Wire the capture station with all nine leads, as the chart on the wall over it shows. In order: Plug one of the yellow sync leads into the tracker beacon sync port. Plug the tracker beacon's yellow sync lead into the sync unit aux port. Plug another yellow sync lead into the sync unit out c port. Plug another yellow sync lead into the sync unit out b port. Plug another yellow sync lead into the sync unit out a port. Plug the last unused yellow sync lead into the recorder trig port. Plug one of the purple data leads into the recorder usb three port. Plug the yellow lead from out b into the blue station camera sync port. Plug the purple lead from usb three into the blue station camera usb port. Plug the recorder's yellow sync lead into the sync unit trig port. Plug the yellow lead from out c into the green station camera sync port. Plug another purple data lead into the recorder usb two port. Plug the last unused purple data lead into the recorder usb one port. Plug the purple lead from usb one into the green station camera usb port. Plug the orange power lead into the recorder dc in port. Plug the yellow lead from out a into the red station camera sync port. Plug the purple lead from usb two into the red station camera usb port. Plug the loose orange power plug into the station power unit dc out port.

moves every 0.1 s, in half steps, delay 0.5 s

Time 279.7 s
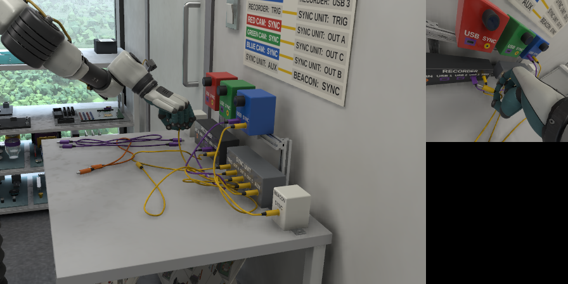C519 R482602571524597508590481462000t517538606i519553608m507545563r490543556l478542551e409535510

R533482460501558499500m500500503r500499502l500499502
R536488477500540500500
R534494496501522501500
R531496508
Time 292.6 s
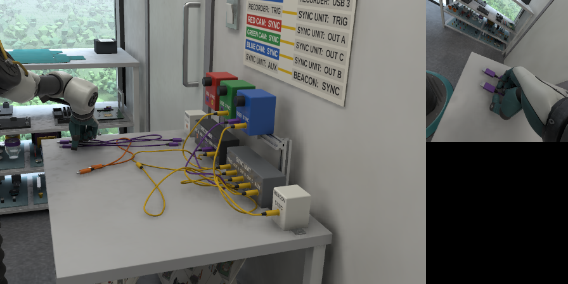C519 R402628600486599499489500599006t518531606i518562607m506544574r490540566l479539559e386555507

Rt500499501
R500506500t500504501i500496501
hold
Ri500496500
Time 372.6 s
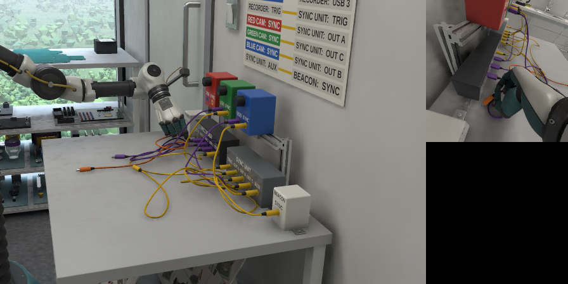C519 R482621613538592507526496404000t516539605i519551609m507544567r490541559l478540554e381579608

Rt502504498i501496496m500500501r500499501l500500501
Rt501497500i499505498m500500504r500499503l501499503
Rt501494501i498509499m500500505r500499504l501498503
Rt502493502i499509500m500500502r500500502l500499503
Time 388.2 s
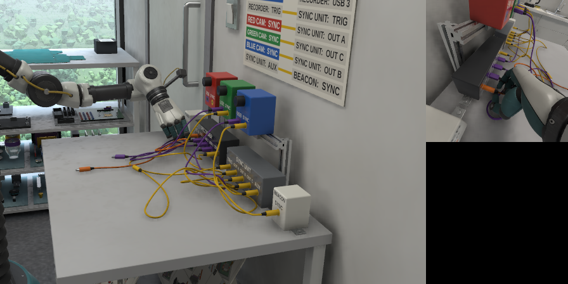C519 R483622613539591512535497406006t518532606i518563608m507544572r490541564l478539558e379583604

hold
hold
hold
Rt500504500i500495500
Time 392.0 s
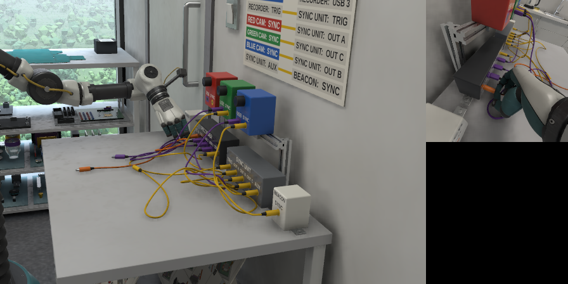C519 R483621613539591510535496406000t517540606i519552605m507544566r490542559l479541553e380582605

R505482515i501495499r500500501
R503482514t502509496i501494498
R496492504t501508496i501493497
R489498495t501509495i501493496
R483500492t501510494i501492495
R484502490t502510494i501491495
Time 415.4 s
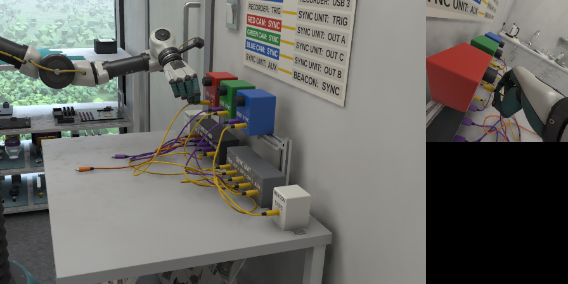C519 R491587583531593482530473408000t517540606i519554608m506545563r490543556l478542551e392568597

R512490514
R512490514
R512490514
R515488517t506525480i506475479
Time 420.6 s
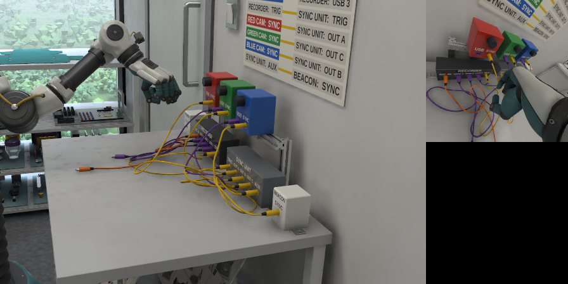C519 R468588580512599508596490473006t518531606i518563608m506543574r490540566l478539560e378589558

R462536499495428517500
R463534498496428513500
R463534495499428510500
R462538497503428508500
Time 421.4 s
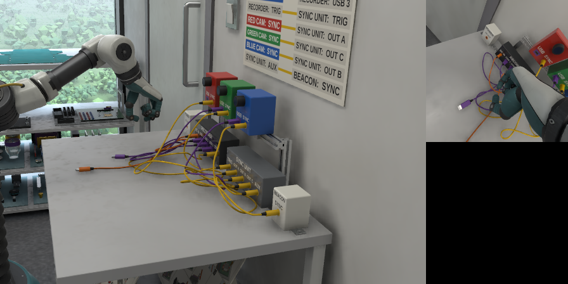C519 R452602581487599493570514570006t518531606i518563608m506543574r490540566l478539560e375577533

R479534493510466501500
R483522495507476501500
R490508496
R494500500501494499500
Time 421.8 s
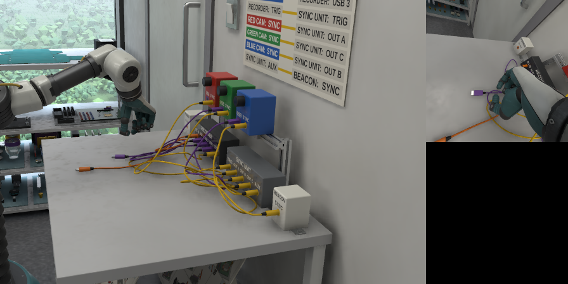C519 R445613580486599492529512595006t518531606i518563608m506543574r490540566l478539560e374577531

hold
R499496501500500500500
hold
hold
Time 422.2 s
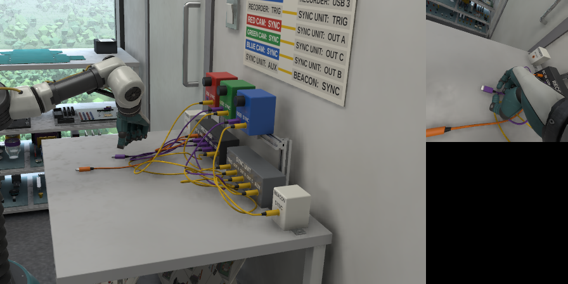C519 R442619579487599495511507599006t518531606i518563608m506543574r490540566l478539560e373578532

R502508507
R506520511
R510528515499500501500
R510526515
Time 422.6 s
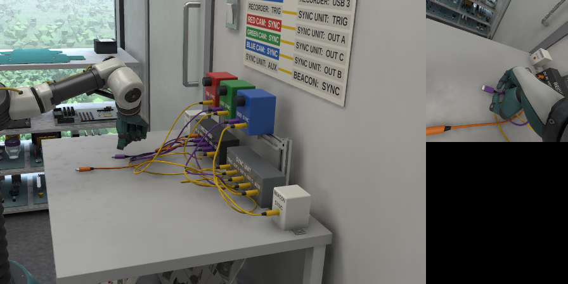C519 R442619579487599495511506599006t518531606i518563608m506543574r490540566l478539560e373578532

R506522511
R500518503
R499514499
R497510500
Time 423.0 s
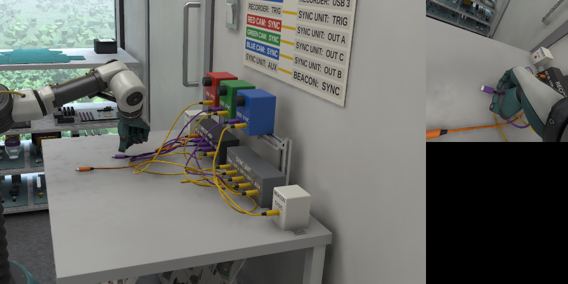C519 R443622580487599495511506599006t518531606i518563608m506543574r490540566l478539560e374580535

R497506500
R497504500
R497504500
Ri499501502
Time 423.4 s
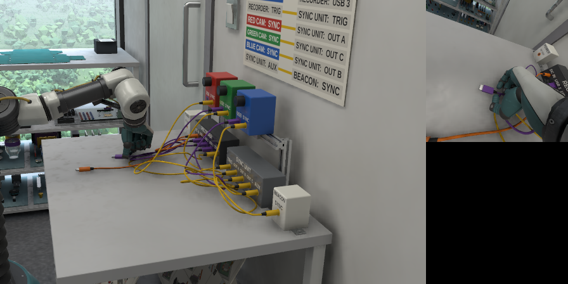C519 R444627581486599494511507599006t518531606i518563608m506543574r490540566l478539560e374584540

hold
Ri499502503
hold
Rt500505500i500497502
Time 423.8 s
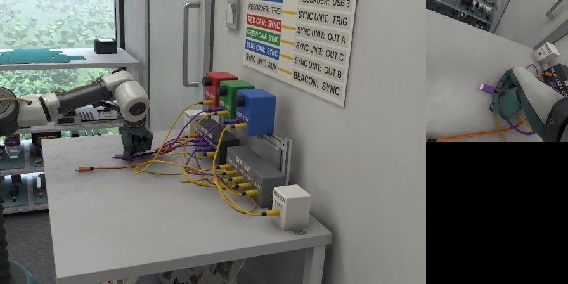C519 R444628582486599495511507599006t518531606i518562606m506543574r490540566l478539560e374584541

hold
Ri500496501
Rt500502500i500496501
Ri500496501
Rt500497500
hold
Rt500502499i500498500m500500499r500500499l501500499
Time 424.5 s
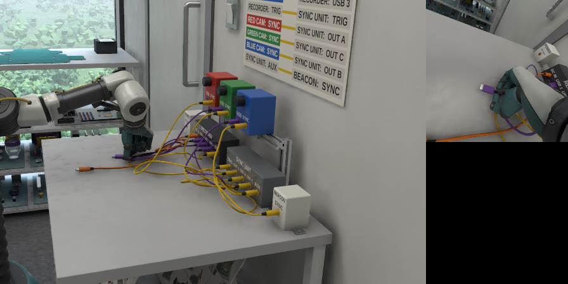C519 R444628582487599495511506599001t518535606i518559607m506543574r490540566l478539560e374584541

Rt501508497i501495498m500500497r500500497l501500497
Rt501511495i502492496
Rt501510495m500500497r500500497l501500497
Rt501510495i501492496m500500497r500500497l501500497
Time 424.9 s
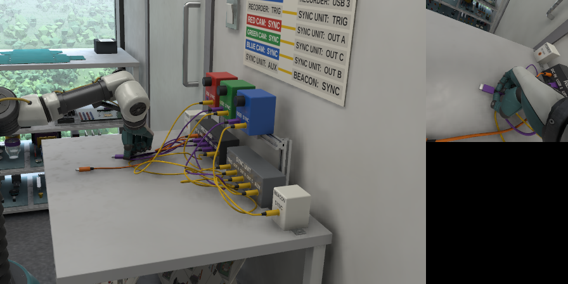C519 R445628582487599495511507599000t518536606i519555607m506543574r490540566l478539560e374584541

R494498500m500500497
R494492500m500500497r500500497l500500498
R494486500m500500497r499500497l500500498
R497480500t501508496i496494497m500500497l500500498
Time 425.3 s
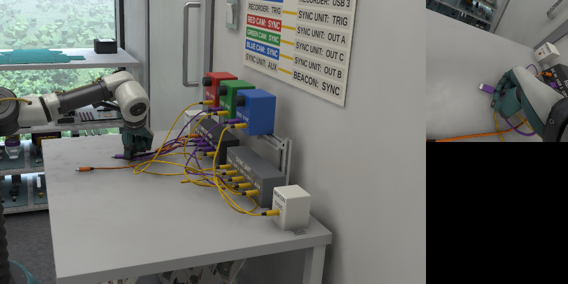C519 R445628582487599495511507599000t518537605i521553606m506543571r491540563l479539557e374584541

R497478500t501505498i496497499m500500497r500501498l500501498
R499476501t501503499i497498499
R497480500t501504499i500497499m500501499r500502500l500501499
Rt501505498i500496498r499502500l500501500
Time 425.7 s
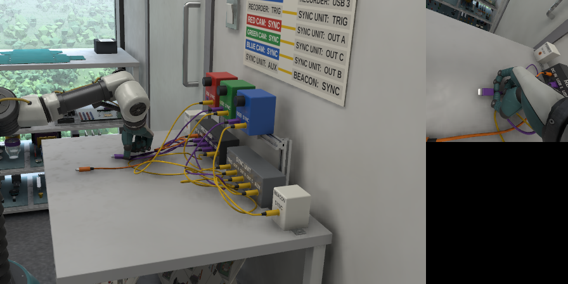C519 R444628581486599495511507599000t518538605i524552606m506543568r491540560l479539554e374584540

R496494502m500501499r499502499l500501499
hold
hold
hold
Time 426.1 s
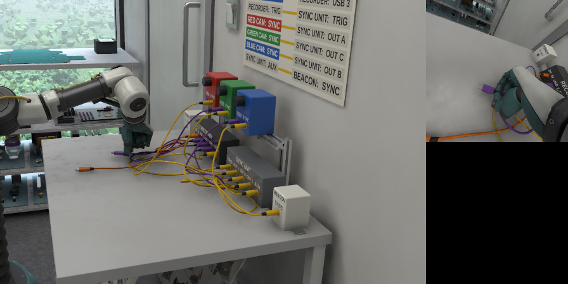C519 R444624581486599494511507599000t517538606i519553607m506543564r491541557l479540552e375582539

R503486503500510500500t501506497i501494497r500501499
R507476507501522499500
R512462508501534499500t501507497m500501499
R514452511503542497500
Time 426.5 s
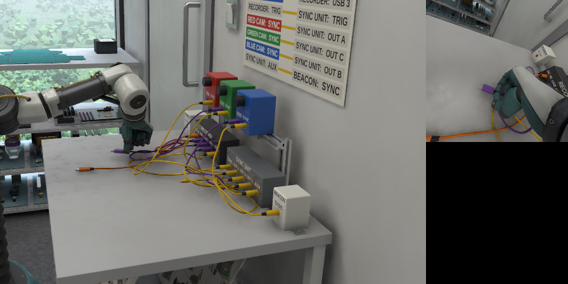C519 R444624581486599494511507599000t517538606i519553608m506544563r490543557l478541551e375582539

R519440515506552497500
R523432516508560497500
R529430513510566496500
R533434512508568494500
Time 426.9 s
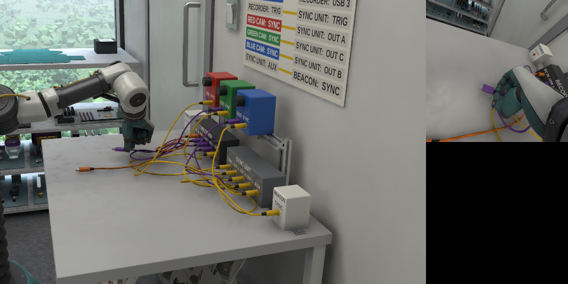C519 R445621582486599496520507598000t517538606i519553608m507545563r490543556l478541551e374581537

R534444508508568494500
R535454503508570494500t502508496i502493496
R534466502507572496500t502509495i502492495
R533470503507574496500t501508496i501493496
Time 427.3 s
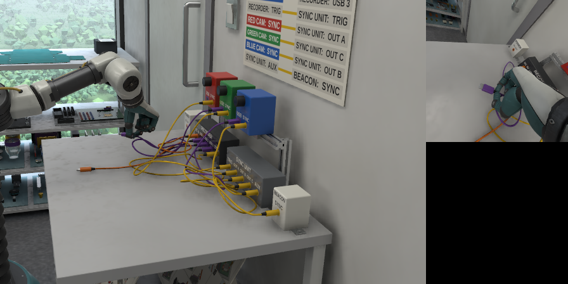C519 R449612585487599503549503587000t517538607i519553608m507545562r490543556l478541551e373578531

R530470504506574494500
R527466501507572493500t500504498i498496498m500499502r500499501l500500501
R524464498506572494500m500499504r500499503l500499502
R522464494507574496500t502505497i501495497m500499504r500499503l501499503
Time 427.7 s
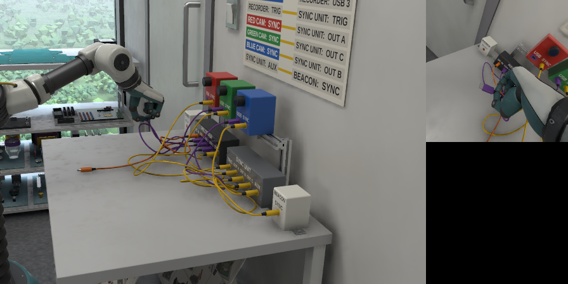C519 R458600586496599514586496550000t517538607i520553608m507545562r490543556l478541551e372578531

R521472492507574498500m500499504r500499503l501499503
R520482491509572503500r500499502
R520492494509572505500t501505497m500500502r500499502
R520496497510572507500t501506497i501494497
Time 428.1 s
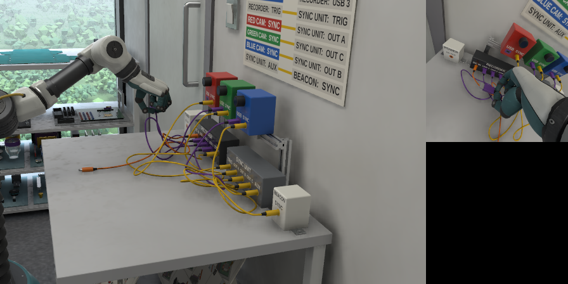C519 R464594587508598518600491503000t517538607i519553608m507545563r490543557l478541551e373588545

R520498502509572505500
R521498507507572507500t501507496i501493496r500500499
R522498515506574506500
R523498519502572504500t501509495i502492495m500500499r500501499l500500499
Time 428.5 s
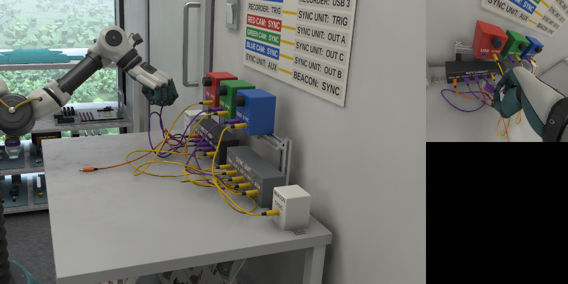C519 R470589585518597518588492454000t517538607i519553608m507543568r490541560l479540555e378591565

R525498523500556503500
R529498522499538501500t501510494i501491494m500500498r500501499
R532498519i499491494m500500498r500500498l500501499
R530498515499506499500t502509495i498492495m500500497r500501497l500501498
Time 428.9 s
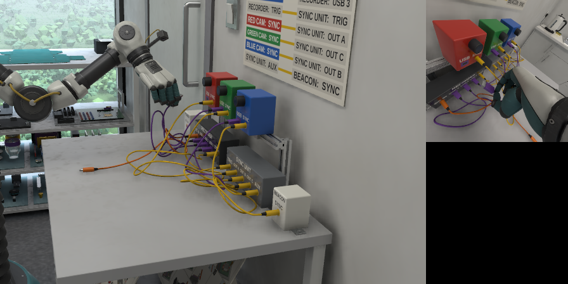C519 R475590585522597514556500417000t517538607i519553608m507544569r490541561l479540555e384584583

R519496509t502507496i499494496
R507496504m500501498r500501498l500501498
Rm500501498
hold
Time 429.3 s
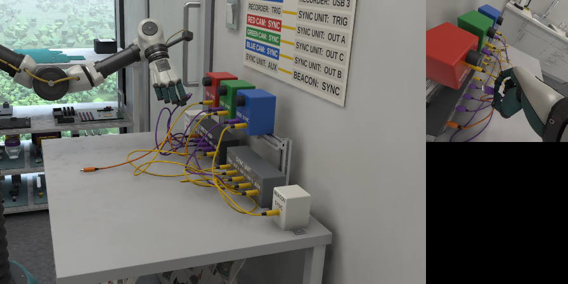C519 R481590589523597506524501403000t517539607i522552608m507544567r490542560l478540554e390572595

hold
hold
hold
hold
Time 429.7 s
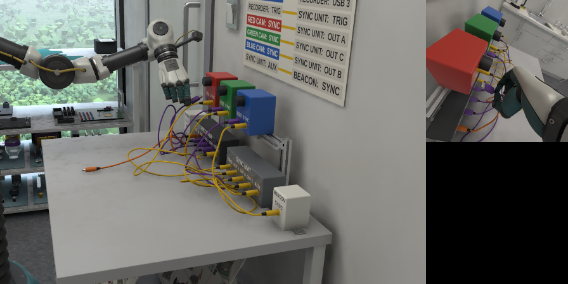C519 R484590590524597506523500403000t516538607i519552608m507544564r490543557l478541552e392569597

hold
hold
R499500501491502497500
R503504503481502493500
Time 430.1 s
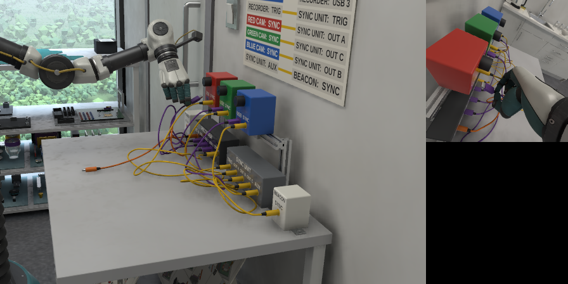C519 R484590590524597506523500403000t516538607i519553608m507545563r490543556l478542551e391569597

R504508504476502491500
R504506501477502492500
R504504501486502495500
R506498503
hold
